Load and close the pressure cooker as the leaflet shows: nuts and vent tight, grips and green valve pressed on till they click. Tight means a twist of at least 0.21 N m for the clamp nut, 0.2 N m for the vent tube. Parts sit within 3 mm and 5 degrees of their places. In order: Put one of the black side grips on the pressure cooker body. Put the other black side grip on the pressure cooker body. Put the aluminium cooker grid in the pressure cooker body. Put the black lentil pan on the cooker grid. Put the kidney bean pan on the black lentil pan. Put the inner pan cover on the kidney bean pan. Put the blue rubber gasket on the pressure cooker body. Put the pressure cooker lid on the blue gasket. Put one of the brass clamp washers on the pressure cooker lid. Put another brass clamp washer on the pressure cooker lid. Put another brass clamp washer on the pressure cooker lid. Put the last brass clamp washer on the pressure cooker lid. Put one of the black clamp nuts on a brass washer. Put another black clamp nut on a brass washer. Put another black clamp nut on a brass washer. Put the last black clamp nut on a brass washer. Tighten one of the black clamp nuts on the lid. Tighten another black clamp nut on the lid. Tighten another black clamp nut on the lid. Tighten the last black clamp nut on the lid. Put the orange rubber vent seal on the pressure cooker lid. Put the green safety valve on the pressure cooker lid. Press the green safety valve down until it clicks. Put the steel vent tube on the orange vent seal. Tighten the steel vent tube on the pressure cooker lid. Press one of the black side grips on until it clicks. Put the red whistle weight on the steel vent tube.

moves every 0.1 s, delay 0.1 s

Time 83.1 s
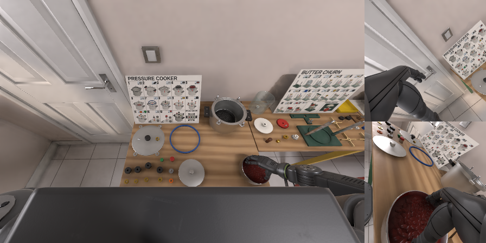C559 R596662277496600496436501577081t513486602i518591604m503593603r490593601l476591584e632556228 L393539294500600500499500400081t513511603i520411604m505410605r491467556l482468550e391517201 E500558

R500502499501489500500
R500503499501484500500i500502499
R501504500500483500500
R501504500500482499500
R501504500500482499500
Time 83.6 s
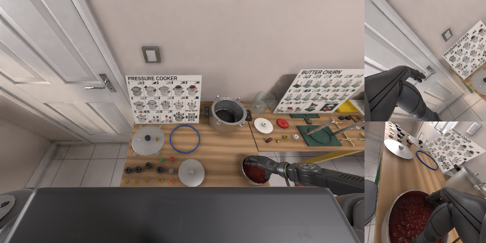C559 R596663277496600496426500567081t513486601i518590604m503593603r490593601l477591584e633556231 L393539294500600500499500400081t513511603i520411604m505410605r491467556l482468550e391517201 E500558

R501504499500482500500
R500504499500483500500t500499499i500504497m500502499r500502499l500502498
R500503500500488500500t500496498i500508496m500504498r500504497l500503497
R500503500t500499499i500504497m500501499r500502499l500502499
R500503500t500495497i500509494m500506496r500506496l500505496
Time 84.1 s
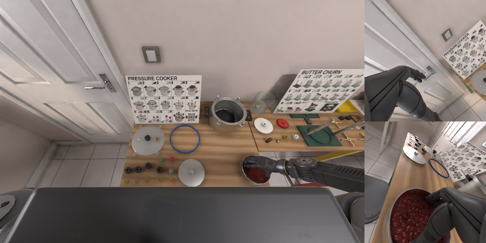C559 R597664276498600496412500548081t513484601i517591603m503595602r490595600l477591583e633556237 L393539294500600500499500400081t513511603i520411604m505410605r491467556l482468550e391517200 E500558

R500503499t499498499i500505497m500501500r500501499l499503498
R500503499500500499500t500495497i500509494m500506497r500505496l500505495
R501503499499500498500i500506496m500502499r499504498l500502498
R502502498498500497500t501492495i500509493m500508494r499509494l499506494
R503502498498500496500i500502498m500503498r499505498l499502498
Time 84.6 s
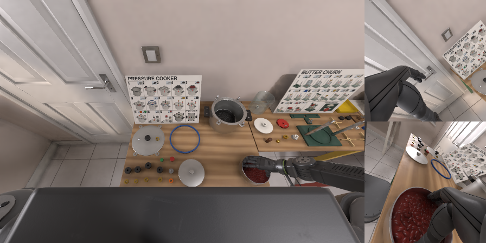C559 R597666276498600495411501546081t512482599i517598600m503599600r490598597l477596580e632557238 L393539294500600500499500400081t513511603i520411604m505410605r491467556l482468550e390517201 E500558

R503502498497500494500t501488492i501508494m500509494r499510494l499505495
R504502498497500494500t501481484i501510491m500513490r499515488l498506493
R505502497497500494500t502478481m500514488r499516487
R505502497497500495500t504475479i500505494m500514489r499515487
R504501498498500496500t504471476i500505494m499514490r499515488
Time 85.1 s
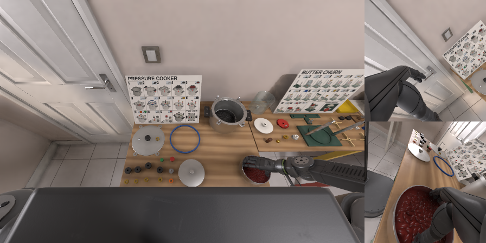C559 R598666276504600492412507546081t509489600i518606594m504604593r490604592l475601575e633557237 L393539294500600500499500400081t513511603i520411604m505410605r491467556l482468550e391517200 E500558

Rt504467473i500505495m499514491r499515488l499503496
Rt505464469m499515491r498515488
Rt508461466i500505496m498515491r498515487
Rt509460464i500506496m498516491r498516487l499503496
Rt510460463r497517486
Rt511460463i500507495m498517490
